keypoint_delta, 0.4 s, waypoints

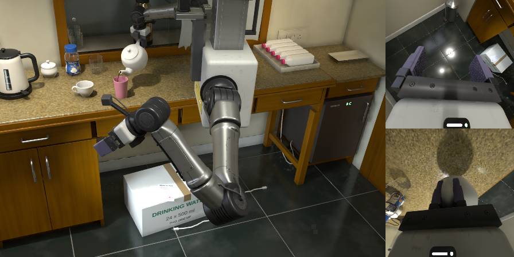R -230 919 2199, 8 99 13, 89 -1 -46, 17. L -196 703 992, -70 67 24, 36 5 93, 94. Base. Camera 1130, 3 55 83, 100 -5 0

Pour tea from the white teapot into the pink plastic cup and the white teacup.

R500496503513501487484501502 L500500501 B500500500
